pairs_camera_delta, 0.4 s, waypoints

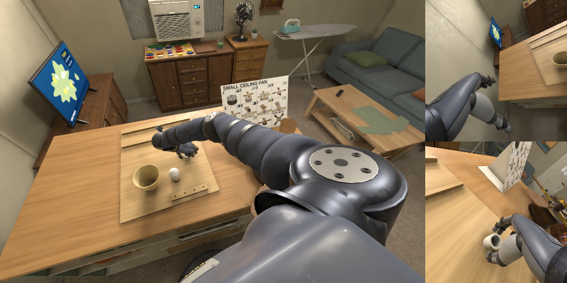R -135 72 878, 0 63 77, 88 -37 31, 50, tips 15 14 124, 24 79 125, 6 79 125, -10 40 66, -21 39 60. L -465 205 190, 0 64 77, 64 59 -49, 96, tips 15 12 123, 21 -106 124, 4 -106 125, -13 -107 122, -28 -104 102. Base. Head -40 50. Camera 761, 0 -64 -77

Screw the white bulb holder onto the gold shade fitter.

R: position x=+0 y=+0 z=+0 grip=-15 thumb thumb_x=+0 thumb_y=+7 thumb_z=+0 index index_x=+0 index_y=-9 index_z=+0 middle middle_x=+0 middle_y=-8 middle_z=+0 ring ring_x=+0 ring_y=+0 ring_z=+0 little little_x=+0 little_y=+0 little_z=+0 | L: position x=+0 y=+0 z=+0 | base forward=+0 left=+0 turn_left=+0.0 | head pan=+0.1 tilt=+0.0
